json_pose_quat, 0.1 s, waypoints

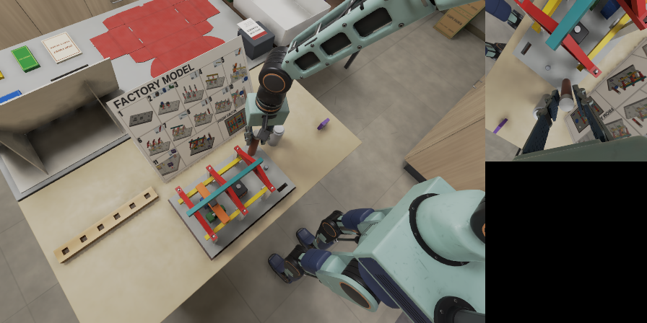R 480 111 128, 1 -1 -100, 54 84 0, 34. Base. Camera 283 408 741, 24 -32 -92, -63 -77 10
{"arm": {"position": [0.480, 0.111, 0.128], "rotation": [0.005, 0.284, 0.959, -0.002], "gripper": 0.034}, "base": [0.000, 0.000, 0.000]}

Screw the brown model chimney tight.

{"arm": {"rotation": [0.005, 0.288, 0.958, -0.001], "gripper": 0.019}}
